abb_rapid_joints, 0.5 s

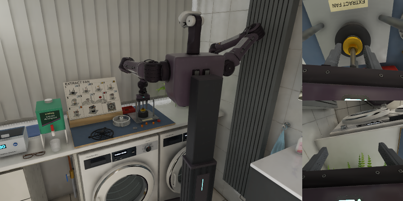R joints -5 132 3 129 -58 29 135, 366 -342 315, 0 0 -100, -9 100 0, 110. L joints 90 22 -119 69 -63 10 138, 568 163 97, 0 0 -100, 3 100 0, 47. Torso joints 903. Base. Camera -956 533 739, 90 -26 -34, -28 -96 0
T_ROB_R: MoveAbsJ [-5.3,132.3,2.8,128.7,-58.0,29.3,134.9], vmax, fine, tool0;
T_ROB_R: g_MoveTo 110.0;
T_ROB_L: MoveAbsJ [90.5,21.9,-119.0,69.0,-62.8,10.0,137.8], vmax, fine, tool0;
T_ROB_L: g_MoveTo 47.5;
Set_torso [902.6];
Set_base [0.0,0.0,0.0];

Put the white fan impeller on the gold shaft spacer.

T_ROB_R: MoveAbsJ [-5.2,132.2,2.8,128.7,-58.0,29.3,134.9], vmax, fine, tool0;
T_ROB_L: MoveAbsJ [95.3,24.5,-117.3,73.6,-66.9,11.2,138.6], vmax, fine, tool0;
Set_base [0.2,-0.1,0.0];
